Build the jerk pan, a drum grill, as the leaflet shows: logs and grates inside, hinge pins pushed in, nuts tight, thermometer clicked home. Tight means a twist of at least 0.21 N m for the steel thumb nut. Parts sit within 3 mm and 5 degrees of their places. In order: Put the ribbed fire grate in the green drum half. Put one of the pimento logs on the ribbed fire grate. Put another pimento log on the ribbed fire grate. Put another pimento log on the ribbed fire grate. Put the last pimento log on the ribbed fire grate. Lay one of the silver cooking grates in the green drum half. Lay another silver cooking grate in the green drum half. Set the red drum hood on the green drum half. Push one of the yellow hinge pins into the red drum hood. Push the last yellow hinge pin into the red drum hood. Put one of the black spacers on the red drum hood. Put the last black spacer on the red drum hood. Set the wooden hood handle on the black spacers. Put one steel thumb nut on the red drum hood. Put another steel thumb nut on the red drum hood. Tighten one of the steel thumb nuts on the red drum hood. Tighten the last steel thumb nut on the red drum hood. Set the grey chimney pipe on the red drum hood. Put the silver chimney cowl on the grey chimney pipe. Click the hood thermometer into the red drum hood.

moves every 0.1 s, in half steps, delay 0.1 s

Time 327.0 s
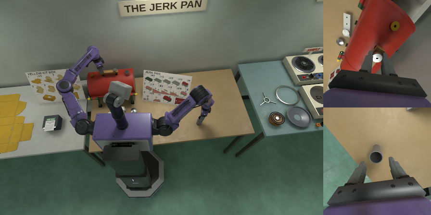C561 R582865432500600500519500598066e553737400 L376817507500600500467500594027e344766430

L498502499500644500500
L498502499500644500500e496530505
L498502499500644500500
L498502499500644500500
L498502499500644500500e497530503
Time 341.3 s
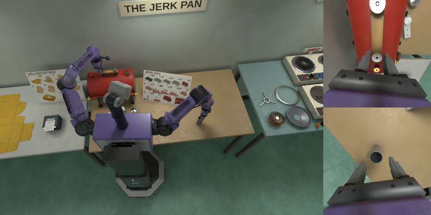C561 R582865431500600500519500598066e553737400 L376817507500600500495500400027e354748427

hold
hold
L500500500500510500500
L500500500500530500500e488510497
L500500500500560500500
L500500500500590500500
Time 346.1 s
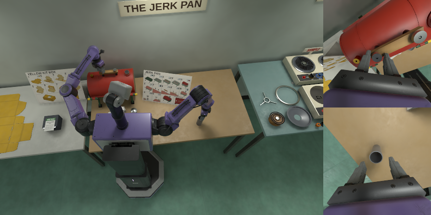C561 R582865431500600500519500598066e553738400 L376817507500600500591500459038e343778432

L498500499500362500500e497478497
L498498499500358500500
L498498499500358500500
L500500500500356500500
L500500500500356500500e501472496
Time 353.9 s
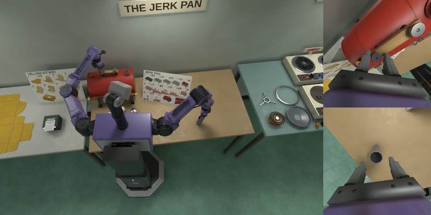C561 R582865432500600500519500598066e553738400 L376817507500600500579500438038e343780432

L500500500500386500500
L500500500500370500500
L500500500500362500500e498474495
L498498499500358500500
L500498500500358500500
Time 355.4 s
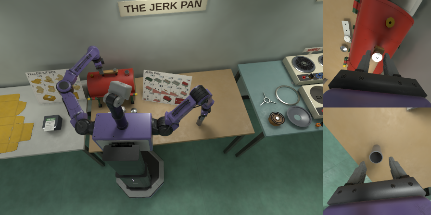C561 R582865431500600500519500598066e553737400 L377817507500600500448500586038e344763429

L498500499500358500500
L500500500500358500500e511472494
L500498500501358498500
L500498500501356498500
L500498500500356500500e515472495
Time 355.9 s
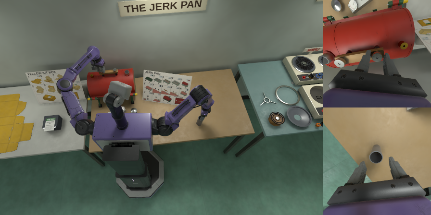C561 R582865431500600500519500598066e553737400 L376817507500600500400500504038e347757428

L501500498500356500500
L500500500500356500500
L500500500500360500500e519472495
L498500499500364500500
L498498499500378500500
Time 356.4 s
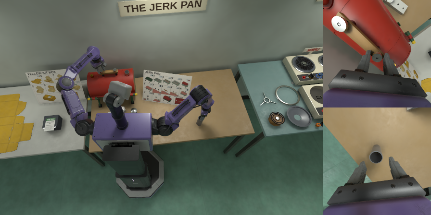C561 R582865432500600500519500598066e553737400 L376817507500600500441500419038e351752428

L500498500500400500500
L500498500500430500500e512488498
L500500500500460500500
hold
hold
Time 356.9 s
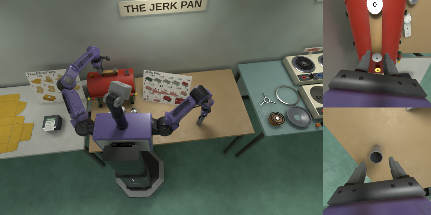C561 R582865431500600500519500598066e553737400 L376817507500600500494500400038e353749427

hold
hold
L500498500500500500462
hold
hold
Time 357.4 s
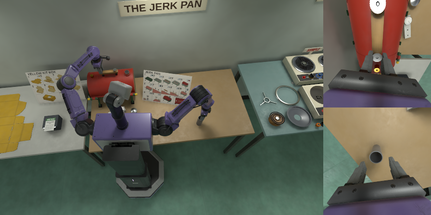C561 R582865432500600500519500598066e553737400 L376817507500600500496500400025e353749427

hold
L500498500500512500500
L500498500500530500500
L500498500500560500500
L500498500500590500500e482520501
L500498500500616500500
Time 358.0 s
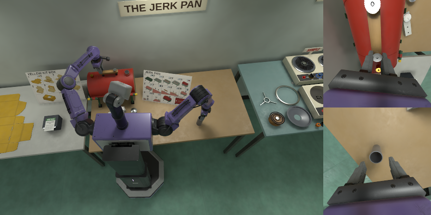C561 R582865432500600500519500598066e553737400 L376817507500600500477500403025e352750428

L500498500500632500500
L500498500500642500500e477530504
L500498500500644500500
L501498498500646500500
L501498498500646500500e481532503
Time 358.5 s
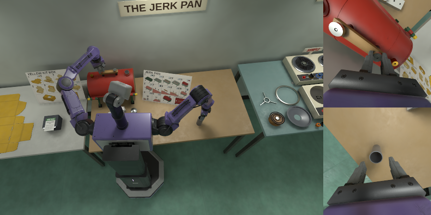C561 R582864432500600500519500598066e553737400 L376817507500600500409500459025e348756428

L501498498500646500500
L501498498500646500500
L500498500500646500500e487534506
L500498500500646500500
L500498500500646500500
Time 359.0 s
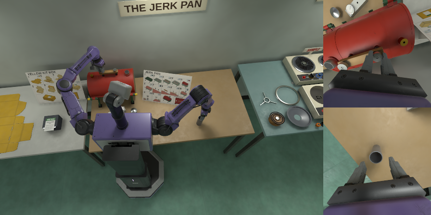C561 R582864432500600500519500598066e553737400 L376817507500600500417500555025e345762429

L500498500500646500500e491532505
L500498500500644500500
L500498500500640500500
L500498500500626500500e496526505
L500498500500604500500
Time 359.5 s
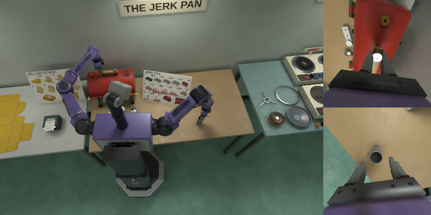C561 R582865431500600500519500598066e553737400 L376817507500600500500500600025e343768430

L500498500500572500500
L500498500500542500500
hold
hold
hold
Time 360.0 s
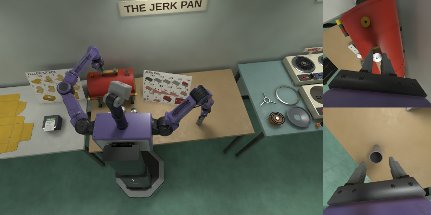C561 R582865431500600500519500598066e553737400 L376817507500600500540500592025e343770430

hold
L500498500500514500500
L500498500500528500500
L500498500500542500500
L500498500500544500500
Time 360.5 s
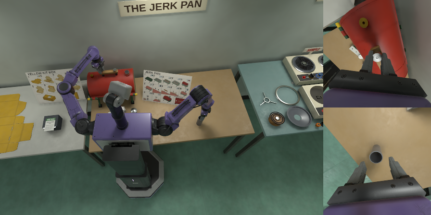C561 R582865431500600500519500598066e553737400 L376817507500600500550500586025e343770430

L500498500500534500500
hold
hold
hold
hold
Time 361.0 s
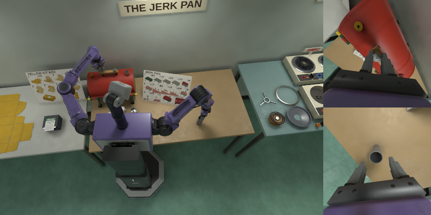C561 R582865432500600500519500598066e553737400 L376817507500600500562500579025e343771430

L500498500500516500500e498512499
L500498500500530500500
L500498500500544500500
L500498500500546500500
L500498500500536500500
hold
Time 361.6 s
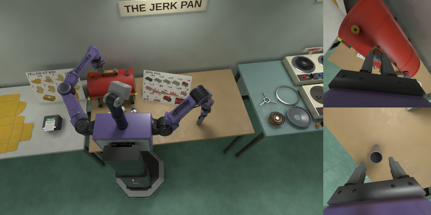C561 R582865431500600500519500598066e553737400 L376817507500600500576500565025e343773431

hold
hold
hold
L501498498500504500513
hold
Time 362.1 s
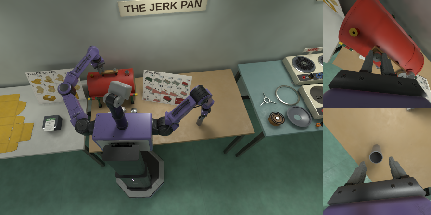C561 R582865432500600500519500598066e553737400 L376817507500600500580500561027e343773431

hold
hold
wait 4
L498502499
hold
hold
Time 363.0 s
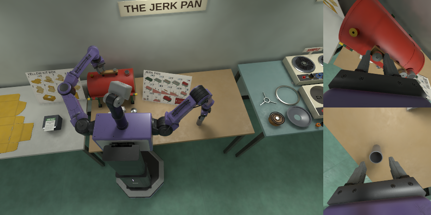C561 R582865431500600500519500598066e553737400 L376817507500600500580500559038e343773431

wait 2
R499512497
R497528497
R495546496
R497558497
R497560497
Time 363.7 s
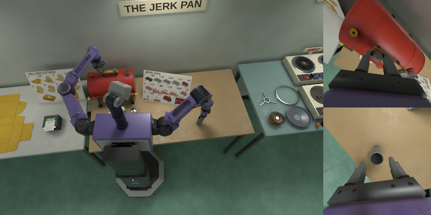C561 R582869431500600500519500598066e555741403 L376817507500600500580500559038e343773431

R499556497
R499544497501500498500
R498532499
R500520500
hold
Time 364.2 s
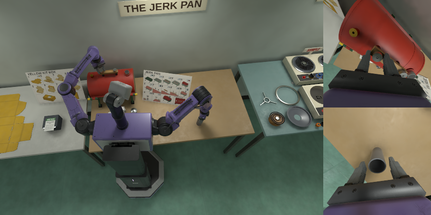C561 R582879431500600500519500598066e558748406 L376817507500600500580500559038e343773431

hold
hold
R500500500500500500460
R500498500500500500460
R500498500500500500460
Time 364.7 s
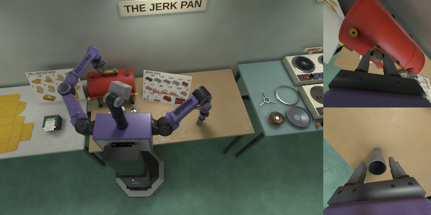C561 R582880431500600500519500598049e558748406 L376817507500600500580500559038e343773431

R500498500500500500490
R498500499500500500490
R498500499500500500490
hold
hold
hold
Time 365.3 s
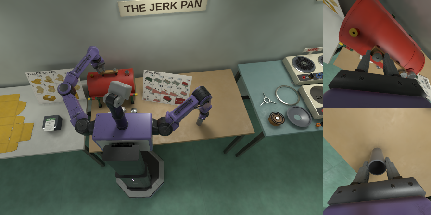C561 R582880431500600500519500598046e558748406 L376817507500600500580500559038e343773431

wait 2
R500484500 L500482500
R500466500 L500466500
R500436500 L498454499502494501500
R500412500 L496454499502486501500
R501390498e463424453 L489456496500472500500
R501378498e454422447 L480458492500462500500
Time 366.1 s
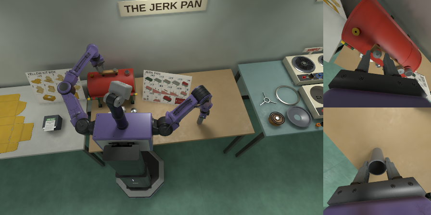C561 R582870431500600500519500598046e553739402 L376811507500600500578500563038e343769430

R500378500e445426454 L468462487500454500500
R498388499e437434470 L457470483500452500500
R498408499e438450488 L445482480500450500500
R498432499e449464499 L436492476500450500500
R500460500e468480504 L431500474500450500500
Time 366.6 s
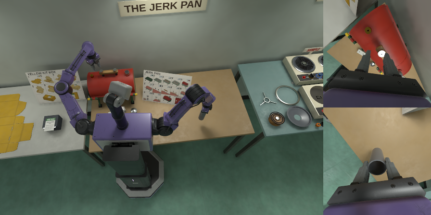C561 R582848431500600500519500598046e542726396 L369804504500600500555500584038e339765426

L427502473500450500500
L428504469500450500500e457504463
L429504467500450500500
L428504465500450500500
L428506465498450499500
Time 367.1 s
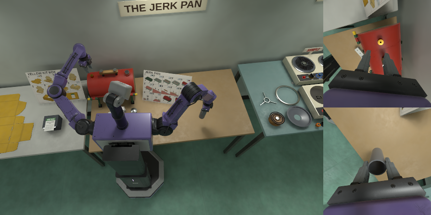C561 R582845431500600500519500598046e540725396 L355805499500600501523499597038e330765418

L430506461498448499500
L432506460498448499500
L433506458500450500500
L435504457500450500500
L435506452500450500500
